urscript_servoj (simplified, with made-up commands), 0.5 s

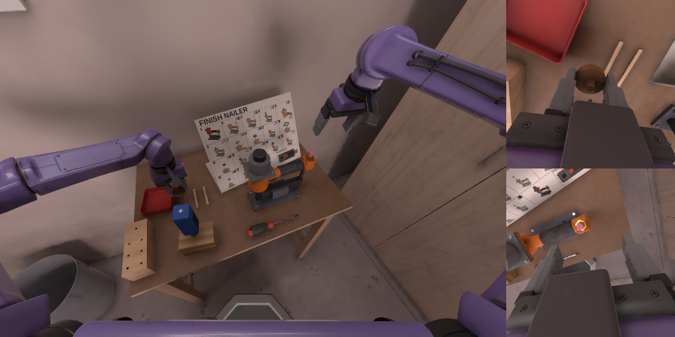R joints 131 48 67 94 -39 -102 63, 553 -228 312, 25 5 -97, 19 -98 0, 84. L joints 114 58 58 107 73 89 -131, 488 268 92, 0 -1 -100, 51 -86 1, 40. Torso joints 709. Base. Head 0 49. Camera 128 0 622, 66 0 -76, 0 -100 0
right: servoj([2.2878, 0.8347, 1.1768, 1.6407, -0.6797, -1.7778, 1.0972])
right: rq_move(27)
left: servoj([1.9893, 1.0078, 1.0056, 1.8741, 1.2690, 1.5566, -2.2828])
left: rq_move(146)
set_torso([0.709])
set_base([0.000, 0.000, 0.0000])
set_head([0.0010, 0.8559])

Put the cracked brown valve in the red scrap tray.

right: servoj([2.2875, 0.8344, 1.1767, 1.6392, -0.6798, -1.7782, 1.0964])
left: servoj([2.1109, 1.1993, 0.9258, 1.7916, 1.2251, 1.6716, -2.5005])
left: rq_move(173)
